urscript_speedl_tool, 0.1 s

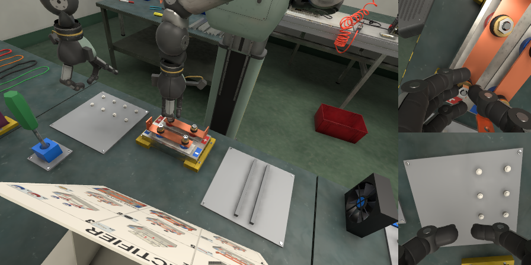R -298 390 534, 0 100 -1, 45 1 89, 13, tips 0 -16 129, 23 102 129, 0 14 130, -23 101 130. L -36 430 484, 1 100 -2, -1 -2 -100, 9, tips 0 13 145, 23 -3 144, 0 -14 146, -23 -2 144. Base. Camera 517, 9 72 69, 99 -12 0

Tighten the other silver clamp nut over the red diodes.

speedl(in_tool([0.003, 0.000, 0.001, 0.00, 0.00, 0.00]), a=5) # right
rq_move(229) # right
set_thumb([0.000, 0.000, 0.000]) # right
set_index([0.000, 0.000, 0.000]) # right
set_middle([0.000, 0.000, 0.000]) # right
set_ring([0.000, 0.000, 0.000]) # right
speedl(in_tool([0.000, -0.006, -0.001, -0.03, -0.03, 2.26]), a=5) # left
rq_move(255) # left
set_thumb([0.000, 0.000, 0.000]) # left
set_index([0.000, 0.000, 0.000]) # left
set_middle([0.000, 0.000, 0.000]) # left
set_ring([0.000, 0.000, 0.000]) # left
set_base([0.000, 0.000, 0.00])
